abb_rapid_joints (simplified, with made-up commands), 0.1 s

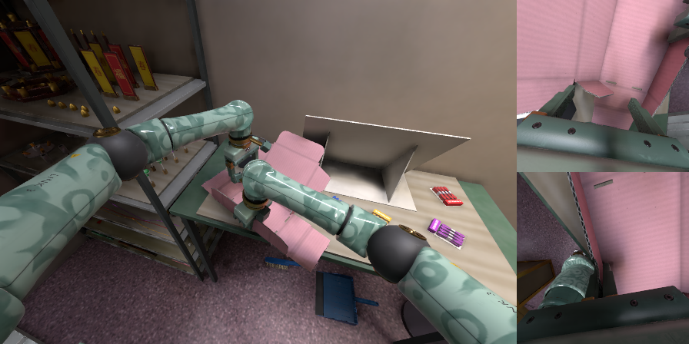R joints 66 -4 -74 71 90 -107 45, 463 97 31, 1 12 -99, 86 -51 -6, 3. L joints 89 18 -88 55 113 -98 -53, 625 153 97, 4 -3 -100, -86 50 -5, 96. Torso joints 306. Base. Head 11 43. Camera 158 16 547, 72 14 -68, 19 -98 0
T_ROB_R: MoveAbsJ [66.4,-4.5,-73.8,71.1,90.2,-107.4,44.5], v10, fine, tool0;
T_ROB_R: g_MoveTo 2.8;
T_ROB_L: MoveAbsJ [89.3,18.0,-88.4,55.3,113.4,-97.6,-53.0], v10, fine, tool0;
T_ROB_L: g_MoveTo 96.3;
Set_torso [306.1];
Set_base [0.0,0.0,0.0];
Set_head [10.8,43.3];

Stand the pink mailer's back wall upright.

T_ROB_R: MoveAbsJ [66.4,-5.8,-74.3,68.1,90.5,-107.9,44.2], v150, fine, tool0;
T_ROB_R: g_MoveTo 0.0;
T_ROB_L: MoveAbsJ [86.7,19.4,-88.1,56.9,109.3,-93.0,-54.6], v150, fine, tool0;
